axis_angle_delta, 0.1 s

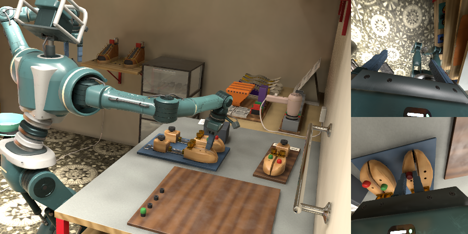R 477 -481 74, -7 16 -99, -90 -44 -1, 18. L 298 290 316, 0 0 -100, 0 -100 0, 110. Base. Camera -755 -1481 728, 67 66 -32, 72 -69 7

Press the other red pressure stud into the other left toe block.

right position: -0.1 0.0 -2.0; rotation: -0.04 0.96 0.29 0.3; gripper: 0.8
left position: 0.2 -0.2 0.0; rotation: 0.58 0.81 0.01 0.2
base: 0.0 0.0 0.0
